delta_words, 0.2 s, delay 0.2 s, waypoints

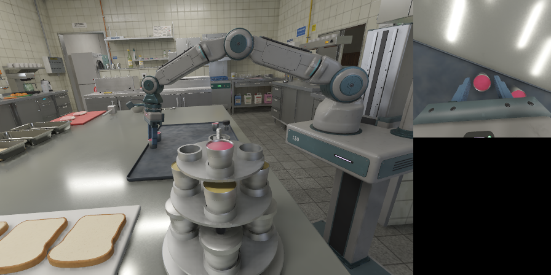R -241 278 791, -13 99 -7, -47 0 88, 53. Camera 1170, -2 33 94, 100 5 0

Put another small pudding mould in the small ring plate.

R down 2 tipaway 1 ccw 1 close 40
